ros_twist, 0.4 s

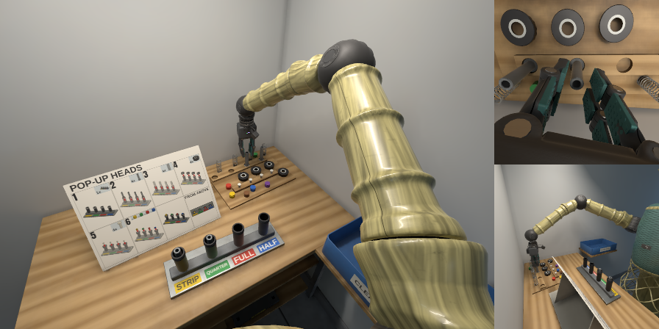R 927 -358 105, 0 -1 -100, 13 99 -1, 31. Base. Camera 130 -33 713, 72 -30 -63, -38 -93 0

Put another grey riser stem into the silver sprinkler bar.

twist: {linear: {x: -0.002, y: 0.000, z: 0.005}, angular: {x: 0.00, y: 0.00, z: 0.00}}
gripper: {position: 0.006}
cmd_vel: {linear: {x: 0.000, y: 0.000}, angular: {z: 0.000}}
